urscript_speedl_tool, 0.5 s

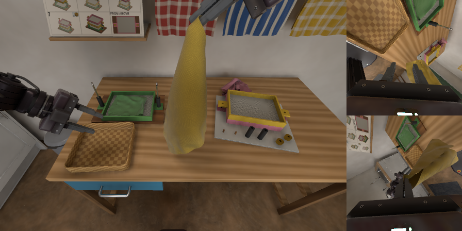R 46 85 317, -70 69 20, 53 68 -50, 2. L -248 368 309, 64 74 20, 50 -60 63, 45. Base. Head 0 47. Camera 594, 0 73 68, 100 0 0

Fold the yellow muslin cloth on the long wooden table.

speedl(in_tool([-0.018, -0.020, 0.056, -0.16, -0.28, -0.39]), a=5) # right
rq_move(255) # right
speedl(in_tool([0.001, 0.000, 0.000, 0.00, 0.00, 0.00]), a=5) # left
rq_move(150) # left
set_base([0.000, 0.000, 0.000])
set_head([0.00, 0.00])
